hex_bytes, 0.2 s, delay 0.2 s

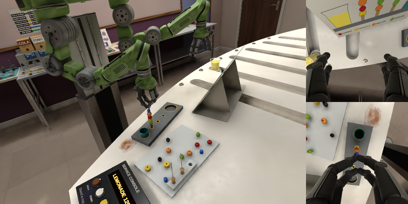R -79 442 703, 0 100 0, -91 0 42, 0, tips 19 -4 146, 18 7 147, -18 8 146, -18 -4 146. L 257 354 1103, 0 100 0, -79 0 -62, 126, tips 18 74 147, 18 -74 147, -18 -74 147, -18 74 147. Base. Camera 595, -7 52 85, 99 14 0

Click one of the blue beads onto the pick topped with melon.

80D7FD82A800800800FFB80080E7F38007E37E88007D77EC8008287EC8067FE803800800800000800800800800800800800800800800800800800800800
